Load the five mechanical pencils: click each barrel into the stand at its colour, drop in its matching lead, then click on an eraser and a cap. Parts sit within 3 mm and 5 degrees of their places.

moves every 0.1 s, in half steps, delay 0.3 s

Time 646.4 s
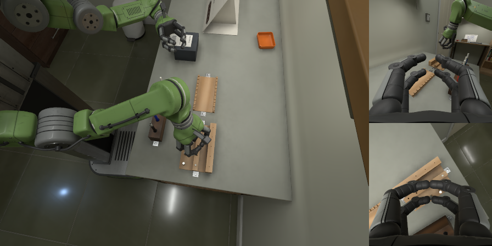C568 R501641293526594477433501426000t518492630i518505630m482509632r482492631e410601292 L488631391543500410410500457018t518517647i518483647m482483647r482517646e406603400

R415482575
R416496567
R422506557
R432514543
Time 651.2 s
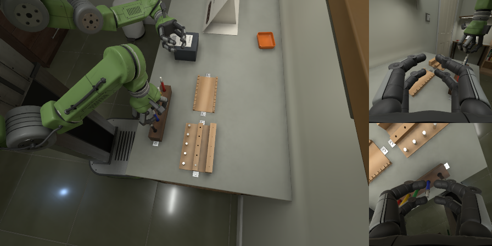C568 R465640317502600498433500426012t518486631i518514631m482514630r482486630e395600291 L488631391543500410410499457018t518517647i518483647m482483647r482517646e406603400

R498520499r500499503
R496518498499500502500r500497505
Rr500495507
Rr500493508
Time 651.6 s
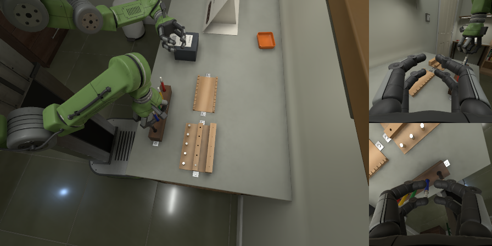C568 R466643317501600501433501426012t518486631i518514631m482514630r482489626e396601291 L488630391543500410410500457018t518517647i518483647m482483647r482517646e406603400

Rr500492509
Rr500491510
Rr500489511
R495504496r500488511
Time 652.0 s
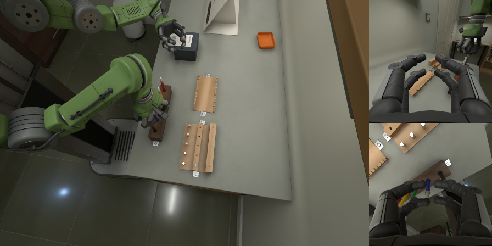C568 R466643318500600502433501426012t518486631i518514631m482514630r482491626e396601291 L488630391543500410410500457018t518517647i518483647m482483647r482517646e406603400

R495486496r500487512
R512476486494500498500r500487510
R542474467493500495500r500490507
R565482447490500492500r500495502
R573492429489500489500r500505495
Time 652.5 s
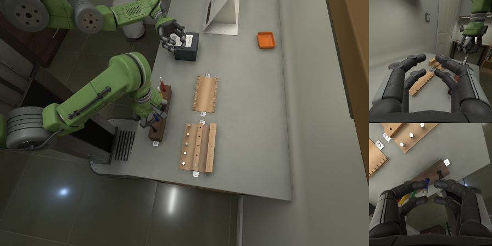C568 R466640317500600501433501426012t518486631i518514631m482514630r482482636e397600291 L488631391543500410410500457018t518517647i518483647m482483647r482517646e406603400

R572504415488500486500r500508493
R570512410488500486500r500508494
R566524408486500486500
R565534410487500484500
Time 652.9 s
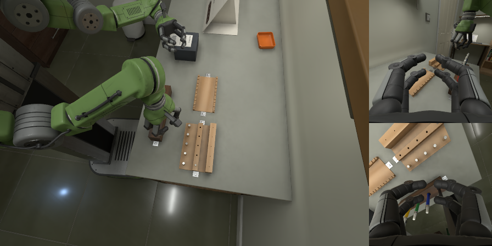C568 R481638303506600494433500426012t518486631i518514631m482514630r482482634e405598291 L488631391543500410410499457018t518517647i518483647m482483647r482517646e406603400

R561548415487500484500
R558558422487500484500
R548568436487500484500
R540576451488500486500
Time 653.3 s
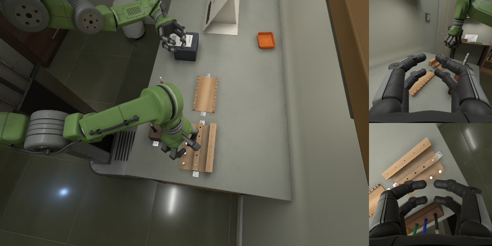C568 R495645285515598486433500426012t518486631i518514631m482514630r482486631e411601288 L488630391543500410410500457018t518517647i518483647m482483647r482517646e406603400

R529576467492500488500
R519568480494500489500
R510554491495500491500
R503542499
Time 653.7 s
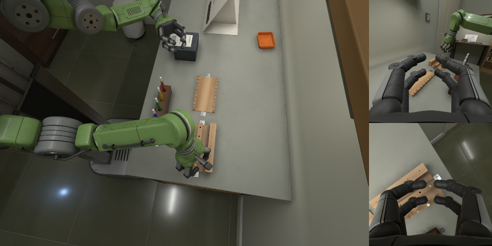C568 R504660274522595479433499426012t518486631i518514631m482514630r482486631e413606286 L488630391543500410410500457018t518517647i518483647m482483647r482517646e406603400

R499526502
hold
hold
hold
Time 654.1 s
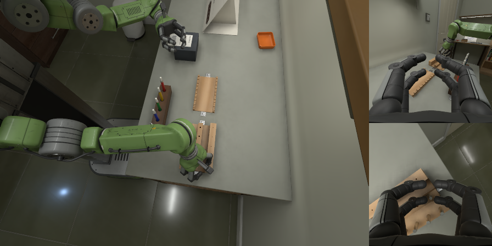C568 R506669273525594477432500426012t518486631i518514631m482514630r482486631e413608286 L488631391543500410410500457018t518517647i518483647m482483647r482517646e406603400

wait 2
Rt500504500i500495500m500495500r500505500
R496500498
Rt500504500i500494500m500495500r500505500
Rt500504500i500494500m500495500r500506500
